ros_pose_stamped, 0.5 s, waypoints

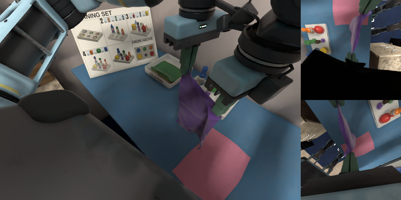R 398 17 257, 1 1 -100, 89 -45 0, 2. L 459 129 267, -4 -9 -100, -89 45 -1, 2. Base. Head 36 52. Camera 189 44 482, 50 36 -79, 59 -81 0
right_pose: {position: {x: 0.3982, y: 0.0170, z: 0.2568}, orientation: {x: -0.852, y: -0.524, z: -0.005, w: 0.001}}
right_gripper: {position: 0.0018}
left_pose: {position: {x: 0.4595, y: 0.1287, z: 0.2673}, orientation: {x: 0.522, y: -0.852, z: 0.027, w: 0.038}}
left_gripper: {position: 0.0018}
base: {forward: 0.0000, left: 0.0000, turn_left: 0.000}
head: {pan: 0.629, tilt: 0.908}

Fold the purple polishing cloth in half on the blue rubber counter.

right_pose: {position: {x: 0.4289, y: 0.0207, z: 0.2496}, orientation: {x: -0.838, y: -0.545, z: -0.002, w: 0.002}}
right_gripper: {position: 0.0000}
left_pose: {position: {x: 0.4843, y: 0.1362, z: 0.2627}, orientation: {x: 0.544, y: -0.839, z: 0.018, w: 0.023}}
left_gripper: {position: 0.0002}
base: {forward: 0.0001, left: 0.0000, turn_left: 0.000}
head: {pan: 0.627, tilt: 0.908}
